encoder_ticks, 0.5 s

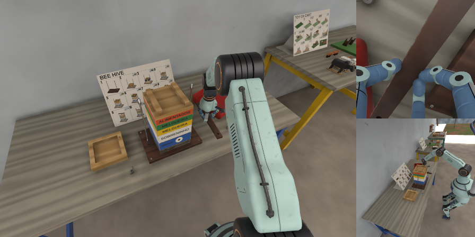R joints 30 52 75 2 46 -107, 503 -318 816, -2 -4 -100, 24 97 -4, 20, tips 0 -29 147, 6 10 142, -7 10 141. Torso joints 272. Base. Camera 40 167 1521, 57 -37 -74, -54 -84 0
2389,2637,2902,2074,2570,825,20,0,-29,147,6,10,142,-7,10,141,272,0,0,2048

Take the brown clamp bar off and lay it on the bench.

2375,2698,2879,2072,2523,769,5,0,6,127,9,-13,135,-9,-13,135,272,0,0,2048
